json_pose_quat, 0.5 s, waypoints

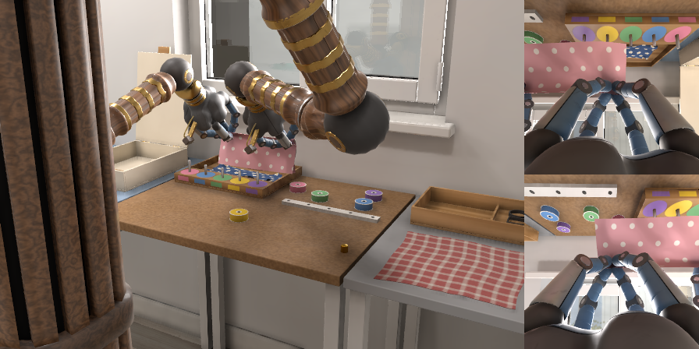R 747 -1 192, 75 0 -66, 47 71 53, 6, tips 0 -13 180, 15 0 179, 0 13 179, -14 2 178. L 746 187 193, 75 0 -66, -47 70 -53, 6, tips 0 13 179, 13 1 178, 0 -13 178, -12 -2 178. Base. Camera -551 -685 560, 82 48 -30, 50 -87 0
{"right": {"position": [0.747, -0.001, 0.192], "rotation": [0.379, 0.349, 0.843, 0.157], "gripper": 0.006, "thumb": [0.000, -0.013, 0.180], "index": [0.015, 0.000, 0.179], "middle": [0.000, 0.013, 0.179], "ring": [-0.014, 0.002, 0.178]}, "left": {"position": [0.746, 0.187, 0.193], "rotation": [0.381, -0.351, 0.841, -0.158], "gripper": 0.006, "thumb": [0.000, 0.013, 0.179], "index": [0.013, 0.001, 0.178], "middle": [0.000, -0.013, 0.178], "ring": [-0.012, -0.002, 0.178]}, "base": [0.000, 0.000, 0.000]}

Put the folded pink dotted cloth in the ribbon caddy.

{"right": {"position": [0.747, 0.001, 0.192], "rotation": [0.379, 0.349, 0.843, 0.156], "gripper": 0.003, "thumb": [0.000, -0.011, 0.179], "index": [0.014, 0.000, 0.178], "middle": [0.000, 0.012, 0.178], "ring": [-0.013, 0.000, 0.178]}, "left": {"position": [0.746, 0.188, 0.192], "gripper": 0.000, "thumb": [0.000, 0.010, 0.177], "index": [0.009, 0.000, 0.177], "middle": [0.000, -0.011, 0.177], "ring": [-0.009, 0.000, 0.176]}, "base": [0.099, 0.096, 0.001]}
